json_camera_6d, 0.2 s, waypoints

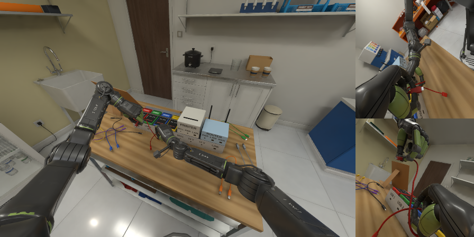R -123 86 703, -47 20 86, -30 -95 5, 0, tips 19 39 105, 20 50 106, 7 45 62, -10 43 56, -22 42 51. L -203 30 623, 20 67 72, -91 -15 39, 0, tips 16 -35 106, 19 -56 107, 7 -45 63, -10 -43 56, -22 -42 51. Base. Head 4 39. Camera 628, 0 -78 -63
{"right": {"position": [-0.123, 0.086, 0.703], "rotation": [-0.832, 0.231, -0.505, -0.298, -0.953, 0.055], "gripper": 0.000, "thumb": [0.019, 0.039, 0.105], "index": [0.020, 0.050, 0.106], "middle": [0.007, 0.045, 0.062], "ring": [-0.010, 0.043, 0.056], "little": [-0.022, 0.042, 0.051]}, "left": {"position": [-0.203, 0.030, 0.623], "rotation": [-0.362, 0.732, -0.577, -0.910, -0.146, 0.387], "gripper": 0.000, "thumb": [0.016, -0.035, 0.106], "index": [0.019, -0.056, 0.107], "middle": [0.007, -0.045, 0.063], "ring": [-0.010, -0.043, 0.056], "little": [-0.022, -0.042, 0.051]}, "base": [0.000, 0.000, 0.000], "head": [0.067, 0.680]}

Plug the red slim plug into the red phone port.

{"right": {"position": [-0.123, 0.086, 0.703], "rotation": [-0.831, 0.231, -0.505, -0.298, -0.953, 0.054], "gripper": 0.000, "thumb": [0.020, 0.058, 0.093], "index": [0.023, 0.033, 0.093], "middle": [0.007, 0.045, 0.062], "ring": [-0.010, 0.043, 0.056], "little": [-0.021, 0.041, 0.051]}, "left": {"position": [-0.201, 0.024, 0.626], "rotation": [-0.314, 0.789, -0.529, -0.922, -0.121, 0.368], "gripper": 0.000, "thumb": [0.020, -0.056, 0.093], "index": [0.023, -0.037, 0.094], "middle": [0.007, -0.045, 0.062], "ring": [-0.010, -0.043, 0.056], "little": [-0.022, -0.042, 0.051]}, "base": [0.000, 0.000, 0.000], "head": [0.067, 0.680]}
